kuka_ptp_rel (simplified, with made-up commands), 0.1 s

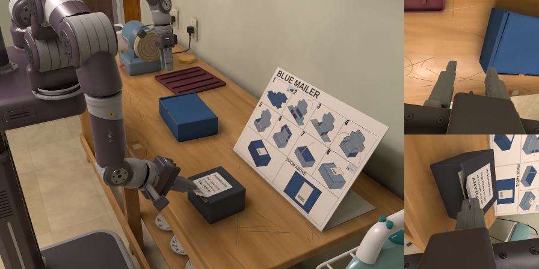R joints 81 38 55 87 -85 -56 -90, 288 -464 96, 82 5 -56, 56 3 83, 0. L joints 1 53 -6 101 20 36 -24, 499 149 163, -2 -20 -98, -11 -97 20, 44. Torso joints 787. Base. Camera -55 -1175 724, 40 76 -52, 88 -47 0

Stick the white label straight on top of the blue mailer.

R: GRIP(0.0)
